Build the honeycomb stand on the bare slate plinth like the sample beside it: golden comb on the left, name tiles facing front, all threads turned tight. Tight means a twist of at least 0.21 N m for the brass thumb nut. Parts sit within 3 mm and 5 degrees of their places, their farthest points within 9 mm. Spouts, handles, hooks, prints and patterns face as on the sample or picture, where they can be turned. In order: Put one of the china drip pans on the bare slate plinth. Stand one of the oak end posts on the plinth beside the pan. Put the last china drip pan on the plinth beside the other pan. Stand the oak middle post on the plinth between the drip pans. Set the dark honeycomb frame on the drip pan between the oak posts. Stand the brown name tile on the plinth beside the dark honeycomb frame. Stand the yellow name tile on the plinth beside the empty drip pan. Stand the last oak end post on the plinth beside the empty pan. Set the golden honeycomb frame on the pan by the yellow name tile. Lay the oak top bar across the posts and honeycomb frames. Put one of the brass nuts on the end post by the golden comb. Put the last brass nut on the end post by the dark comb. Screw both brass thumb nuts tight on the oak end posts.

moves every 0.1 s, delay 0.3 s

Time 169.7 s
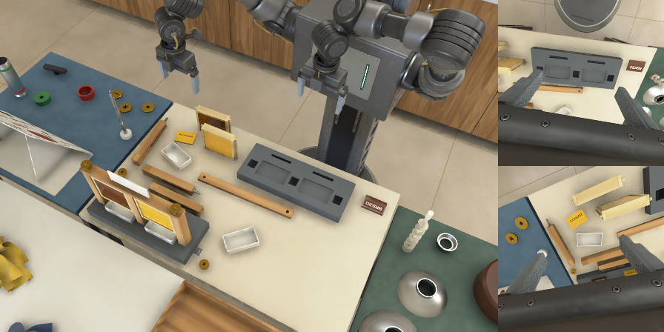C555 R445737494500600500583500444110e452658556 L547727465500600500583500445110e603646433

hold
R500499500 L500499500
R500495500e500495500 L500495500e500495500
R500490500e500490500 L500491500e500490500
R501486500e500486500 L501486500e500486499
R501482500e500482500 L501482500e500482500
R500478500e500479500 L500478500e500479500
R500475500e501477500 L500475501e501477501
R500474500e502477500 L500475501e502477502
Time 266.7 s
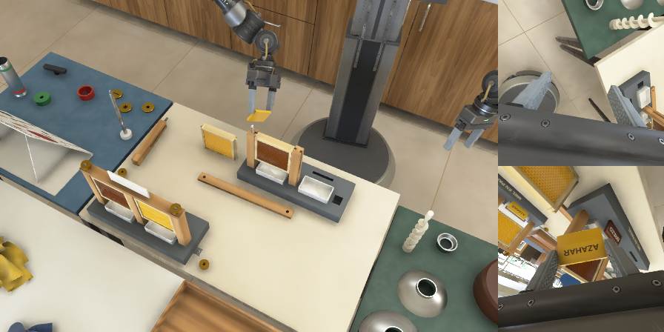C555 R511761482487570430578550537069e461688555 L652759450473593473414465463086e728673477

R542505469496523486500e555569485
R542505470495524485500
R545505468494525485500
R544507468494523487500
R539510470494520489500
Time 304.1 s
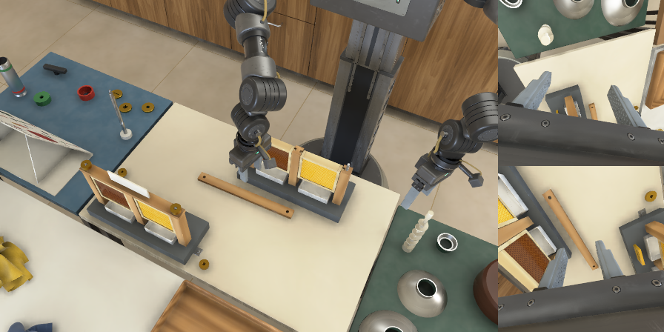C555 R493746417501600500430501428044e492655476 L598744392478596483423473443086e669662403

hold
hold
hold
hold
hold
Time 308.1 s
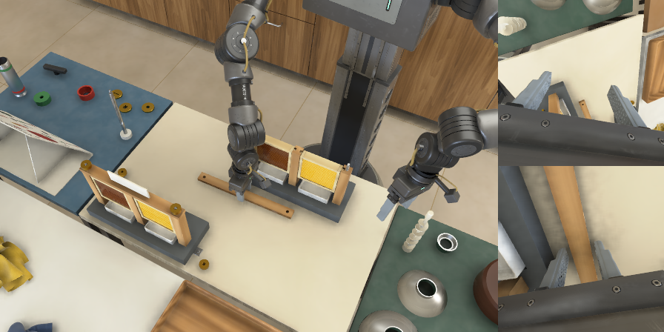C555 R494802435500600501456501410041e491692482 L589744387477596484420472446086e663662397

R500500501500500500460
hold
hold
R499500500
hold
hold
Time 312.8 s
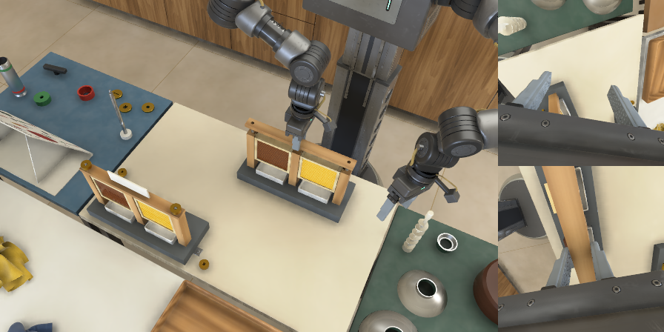C555 R534746443500600500454500411029e488651475 L589743387477596484420472446086e663662397

R500504500
R500505501
R500505501
R500505500
R500505500
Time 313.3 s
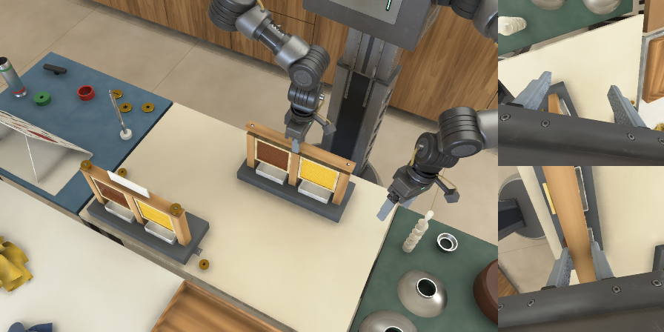C555 R534749443500600500454500411029e489653475 L589744387477596484420472446086e663662397

R500505501
R500505501
R499505500
R499504500
hold
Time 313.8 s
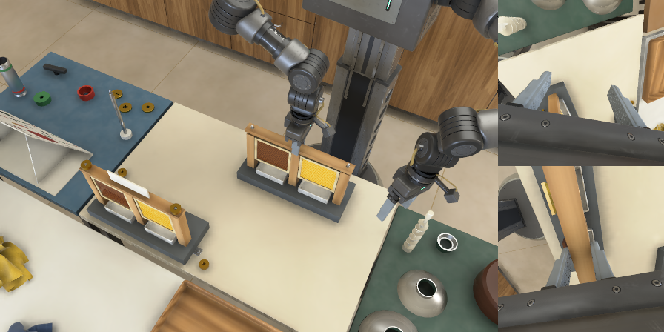C555 R534752444500600500454500411029e489655474 L589744387477596484420472446086e663662397

R500500500
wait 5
R500500501500500500519
hold
hold
hold
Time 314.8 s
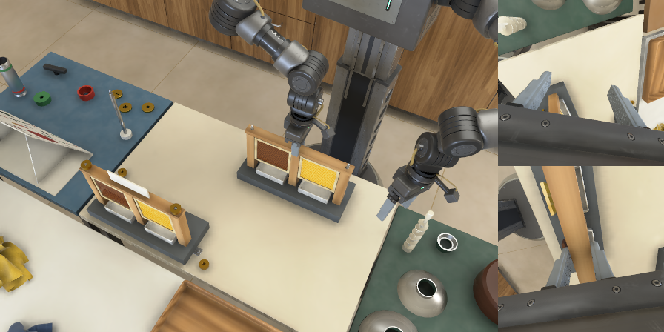C555 R533752443500600500454500411029e489656474 L589744387477596484420472446086e663662397

hold
hold
R500498500
R500495500
R499490500
R498485502500501499500
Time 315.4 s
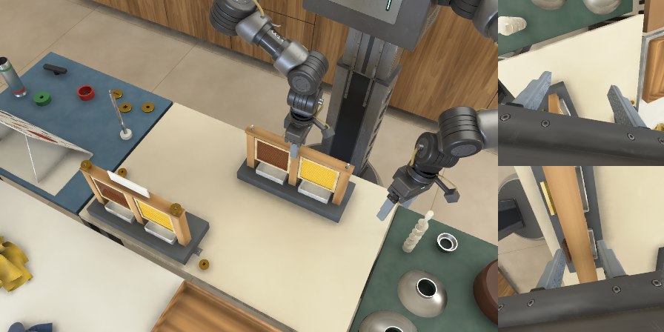C555 R534752444500600500454500411048e489655474 L589744387477596484420472446086e663662397

R495480504500504499500
R489476509500509498500
R483473513500514497500
R478472517500519495500e467480522
R476473517501524494500e468474525
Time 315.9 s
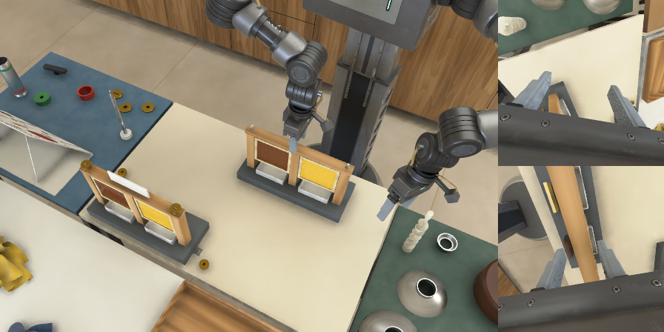C555 R531743445502600500448501415048e484650477 L589744387477596484420472446086e663662397

R478475515502527494500
R483478511503527494500
R489482506503523494500
R493486502502519495500
R497490500502513497500
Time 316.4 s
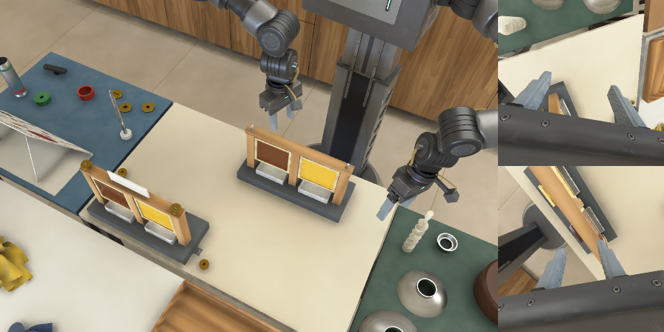C555 R520730453511599499417509445048e467640489 L589743387477596484420472446086e663662397

R499494499501508498500
hold
R500499500500501500500
hold
hold
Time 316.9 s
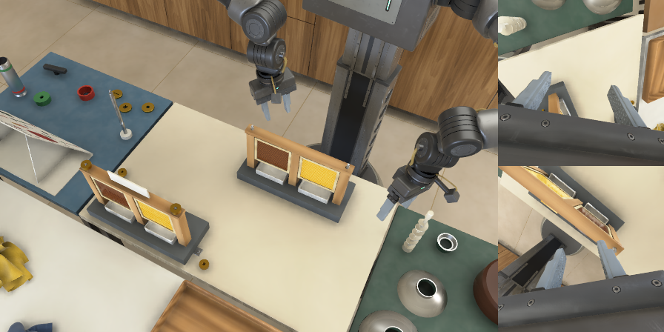C555 R518725453517599499408515465048e463639494 L589743387477596484420472446086e664662397

hold
hold
R500501500
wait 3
B500500498
B501500489
B503500475
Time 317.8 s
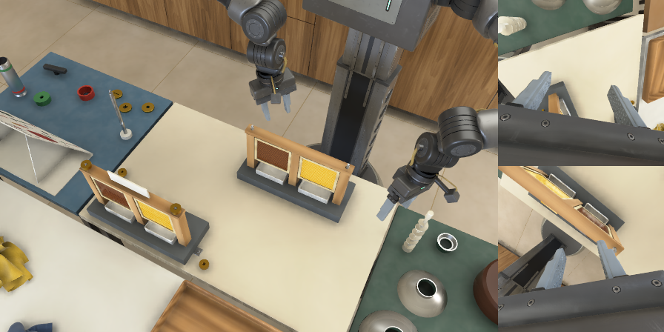C555 R518725453516599499408515465048e463639494 L589744387477596484420472446086e663662397

B505500461
L496500501 B507500450
L496500501 B508500440
R498500501 B509500434
B509499430
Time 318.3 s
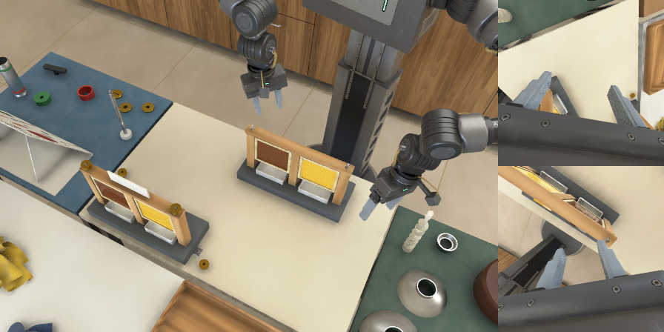C555 R508725460516599497404515475048e457639506 L571744387476596487415472455086e646662388

L500499501 B509499427
B508499428
R500500501 B508499433
B507499441
B506499450
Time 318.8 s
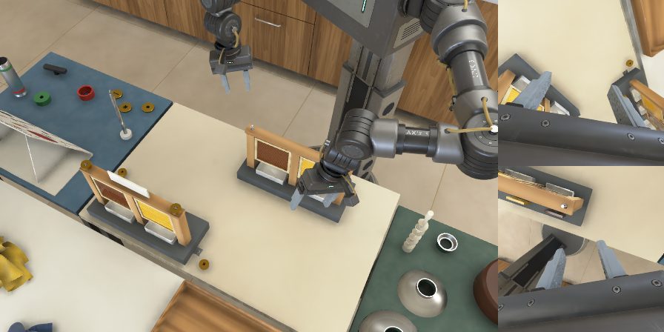C555 R486725481515599493401515501048e450639539 L528744394473596493406472479086e601662376

L502500499 B504500463
B502500477
L503500498
R502499498 L503500498
hold
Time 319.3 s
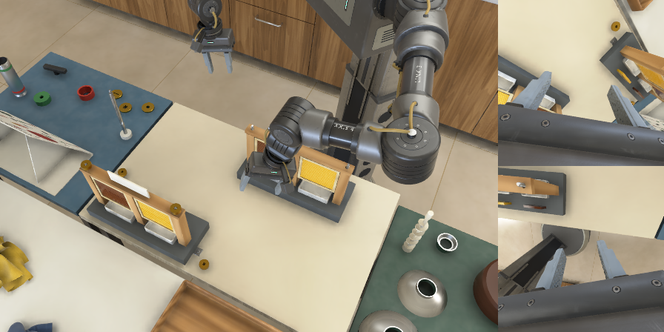C555 R476725497514599490403515517048e450639560 L503744404473596498404473495086e572662374

hold
hold
hold
L500499501
hold
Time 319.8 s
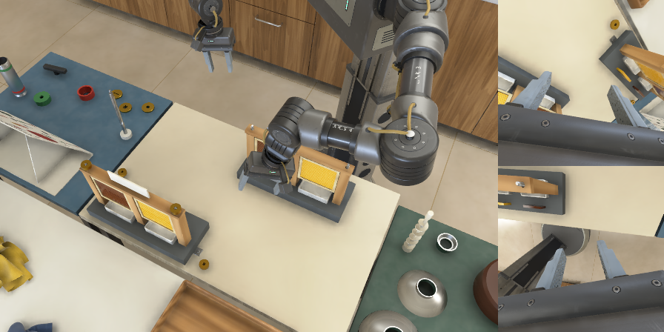C555 R477725497513599490403515518048e451639560 L504744403472596498404472495086e572663374

hold
hold
L499501500500501500468
L497504498498503500500
L494509494496507501500
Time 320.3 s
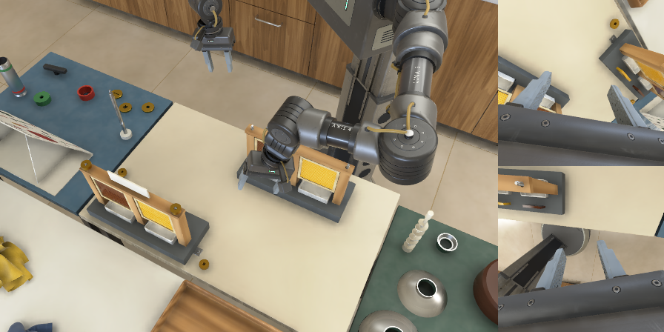C555 R477725497513599490403515518048e451639560 L504743404472596498404472495086e572662374

L490517489494513502500
L487524485491518502500
L483531481488522502500
L479534478486525503500
L475535477484526503500
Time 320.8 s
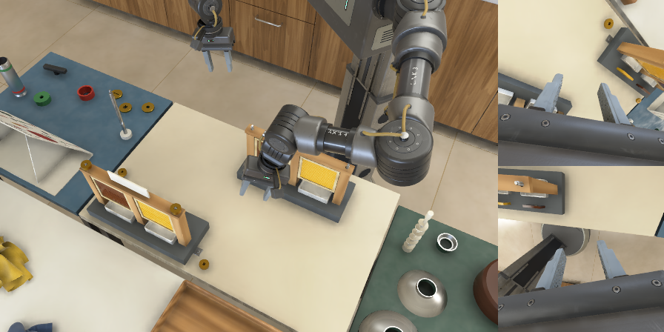C555 R477725497513599490403515518048e451639560 L499750399470595495405471515054e571666375

L473534478483526502500
L468533478482524502500e478515511
L463531478482522502500e474515514
L460528480482519502500e470517518
L460527483483516502500e469519521
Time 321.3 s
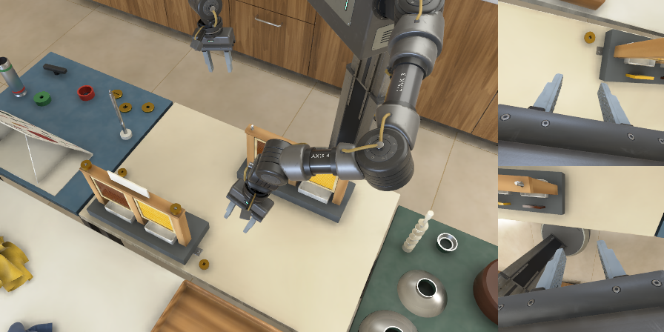C555 R477725497513599490403515518048e451639560 L486769387462591484425480563054e563675379

L467525487487512502500e474518520
L476520490490508502500
L486515495494505501500
L494509498
L498505500
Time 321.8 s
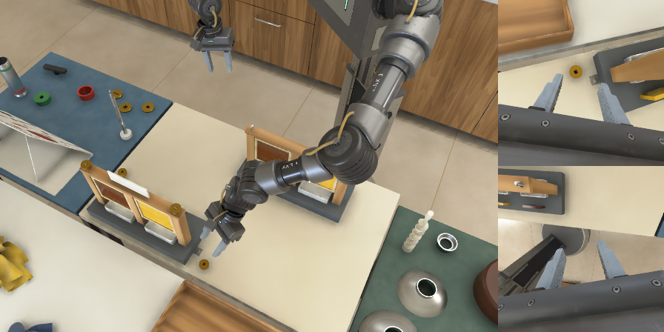C555 R476725497513599490403515518048e451639560 L468783379455585471444498583054e549685389

L500502500
hold
L500500500499500500500
hold
hold
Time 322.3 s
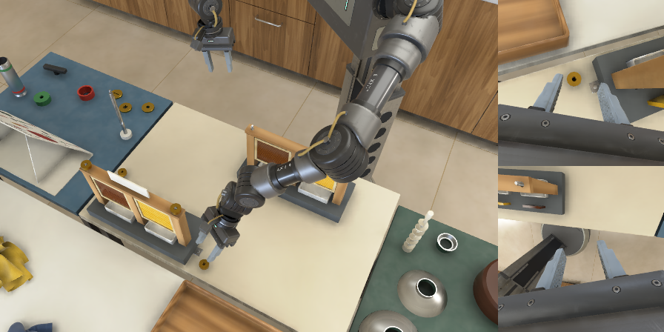C555 R477725497513599490403515518048e451639560 L466785378454584471446500584054e547687391

L500504499
L499509497
L498517495
L496522495500499500500
L496525494
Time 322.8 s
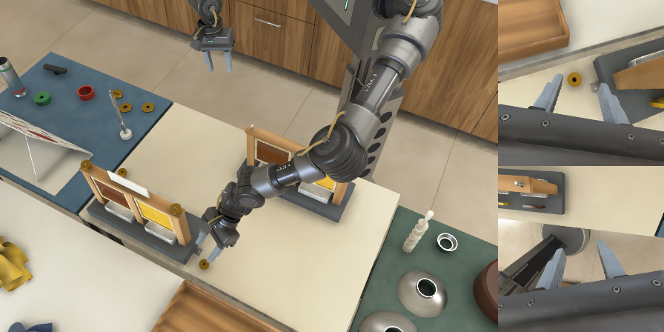C555 R477725497513599490403515518048e451639560 L466787377454584470446500584054e546688392

L496523494
L498519495
L499512497500499501500
hold
L500502500
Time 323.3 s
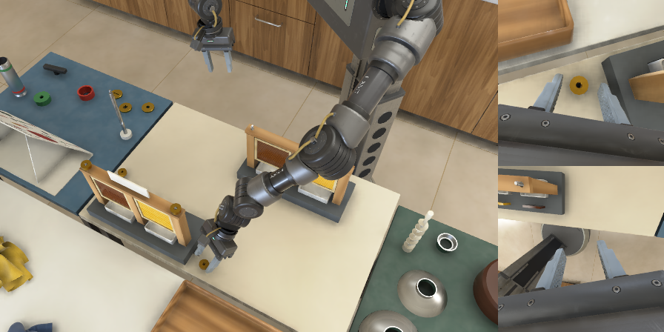C555 R476725497513599490403515518048e451639560 L464799374455584470445500584054e542698400

hold
L500500500500500500460
L500499500500500500460
L500499500500500500460
L500499500500500500460
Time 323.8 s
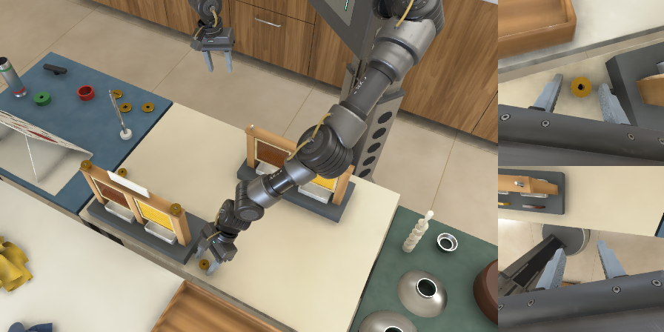C555 R477725497513599490403515518048e451639560 L464801374454583469444500583054e542699401

L500500500500500500470
hold
hold
hold
hold
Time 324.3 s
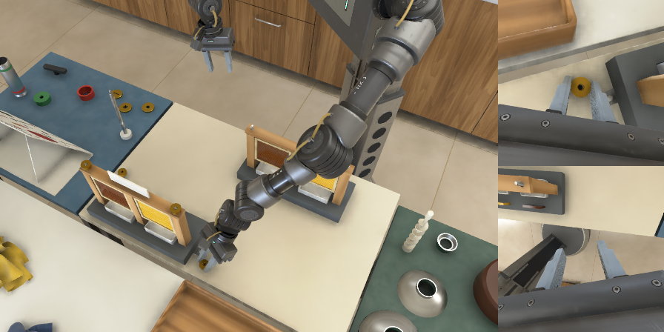C555 R477725497513599490403515518048e451639560 L464801374454583469444500583028e541699401

hold
L500497501
L500493500
L501487499
L503482500501499500500
L508475500502497501500
L513470501504495501500
L520467501506492502500
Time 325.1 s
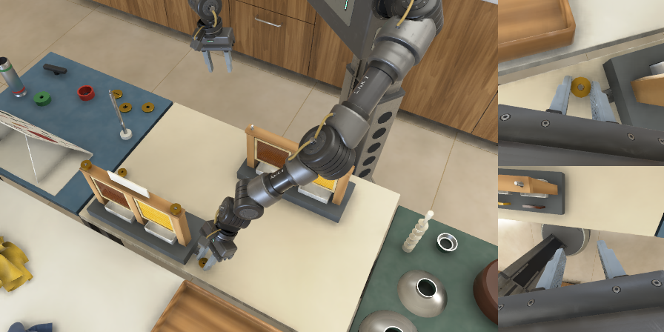C555 R476725497513599490403515518048e451639560 L465796374454584470444500583028e543695397

L526464501507489502500e528473472
L531463502508487503500
L534463503510485503500
L531466504511483503500
L525469506511481503500
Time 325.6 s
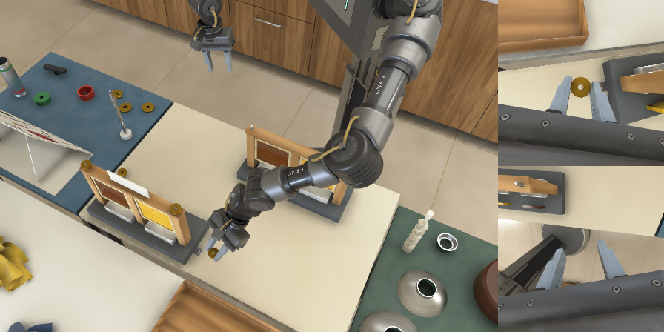C555 R477725497513599490403515518048e451639560 L476778375455585471432489572028e557682383

L518475509512480504500
L511480510512479504500
L505486510510481503500
L501491509508484502500
L499494507507488502500
